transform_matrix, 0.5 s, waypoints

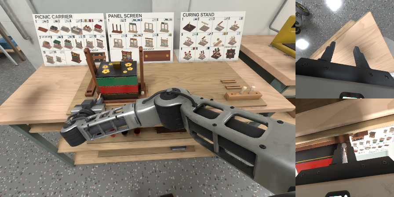R 525 138 46, 93 -11 -36, 11 99 -1, 12. L 518 490 133, 0 0 -100, 87 50 0, 52. Base. Head -10 46. Camera 119 -14 447, 68 -12 -72, -17 -98 0
right matrix: -0.354 0.110 0.929 0.525 0.032 0.994 -0.105 0.138 -0.935 -0.008 -0.355 0.046; gripper: 0.012
left matrix: -0.502 0.865 -0.003 0.518 0.865 0.502 0.000 0.490 0.002 -0.003 -1.000 0.133; gripper: 0.052
base: 0.000 0.000 0.000
head: -0.175 0.803

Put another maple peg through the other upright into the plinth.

right matrix: -0.354 0.110 0.929 0.547 0.032 0.994 -0.105 0.136 -0.935 -0.007 -0.355 0.045; gripper: 0.000
left matrix: -0.502 0.865 -0.004 0.518 0.865 0.502 0.000 0.490 0.002 -0.003 -1.000 0.134
head: -0.176 0.804
